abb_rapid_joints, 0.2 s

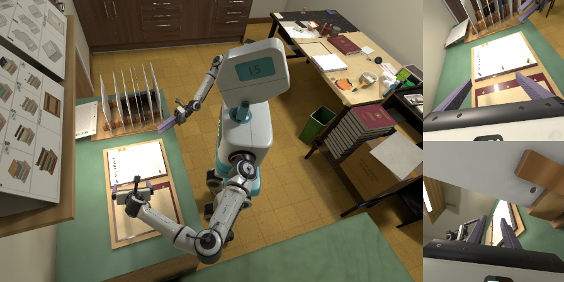R joints 68 72 -112 125 -84 -27 47, 455 -122 101, 68 72 -13, 3 -20 -98, 41. L joints 106 69 -116 101 -52 44 -64, 521 235 122, 32 -63 -71, -94 -30 -16, 128. Torso joints 375. Base. Camera 247 691 1151, -6 -59 -80, -99 -5 12
T_ROB_R: MoveAbsJ [68.1,72.3,-112.0,125.4,-84.5,-26.6,47.0], vmax, fine, tool0;
T_ROB_R: g_MoveTo 41.3;
T_ROB_L: MoveAbsJ [106.2,69.4,-116.3,100.6,-52.3,43.8,-63.8], vmax, fine, tool0;
T_ROB_L: g_MoveTo 128.0;
Set_torso [375.2];
Set_base [0.0,0.0,0.0];

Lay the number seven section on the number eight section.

T_ROB_R: MoveAbsJ [77.7,77.3,-107.7,131.0,-71.4,-10.3,44.6], vmax, fine, tool0;
T_ROB_R: g_MoveTo 34.4;
T_ROB_L: MoveAbsJ [106.3,69.4,-116.4,100.7,-52.5,43.8,-63.6], vmax, fine, tool0;
Set_base [0.0,0.1,0.0];
